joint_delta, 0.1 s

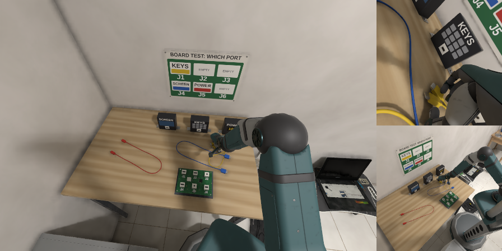R joints -42 48 108 -14 -16, 482 388 5, 15 -9 -98, 58 82 1, 19, tips 17 22 106, 17 70 106, 7 43 74. Torso joints 686. Base. Head 38 51. Camera -1 219 783, 50 39 -77, 61 -79 0

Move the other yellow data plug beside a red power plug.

R500508496501498496t500505500i500497502m500500500
